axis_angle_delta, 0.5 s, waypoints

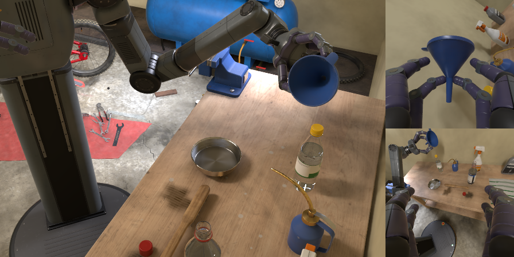R 408 -17 452, 30 75 -58, 88 -46 -13, 151, tips 22 -87 176, 22 87 176, -22 87 176, -22 -87 176. L 522 642 354, 100 -7 2, -1 -45 -89, 88, tips 22 54 176, 22 -54 176, -22 -16 170, -22 16 170. Camera 1185 78 891, -71 27 -65, 35 94 0

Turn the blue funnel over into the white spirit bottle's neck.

right position: 0.0 0.0 0.0
left position: 6.4 -12.0 1.6; rotation: -0.84 -0.23 -0.49 35.4; gripper: 8.8; thumb: 0.0 0.0 0.0; index: 0.0 -0.1 0.0; middle: 0.0 1.3 -0.6; ring: 0.0 -1.2 -0.5
